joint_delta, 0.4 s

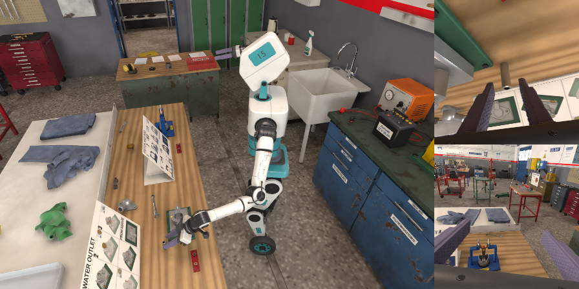R joints 9 67 66 119 -94 89 10, 390 -495 564, 98 8 -19, 7 -100 -6, 128. L joints 5 48 28 67 -118 60 144, 504 678 65, 70 6 -71, -9 100 0, 44. Torso joints 398. Base. Camera 150 1351 1235, 11 -77 -62, -99 -12 -2

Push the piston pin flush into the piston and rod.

L552491460438494473472500 B500500500
